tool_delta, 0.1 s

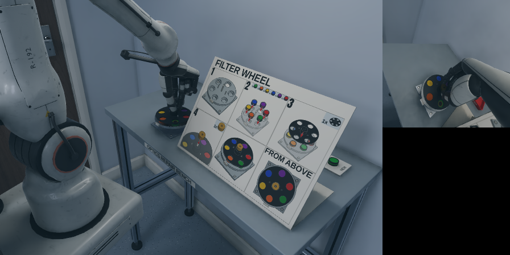R -56 464 886, 1 100 -1, 33 1 94, 5, tips 19 56 175, 34 92 179, 8 73 174, -14 61 80, -31 59 72. Base. Camera 1408, 0 53 85, 100 0 0

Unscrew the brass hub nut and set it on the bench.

R504500499500501482495t503528488i496474491m500500500r499500500l501500501 B500500500
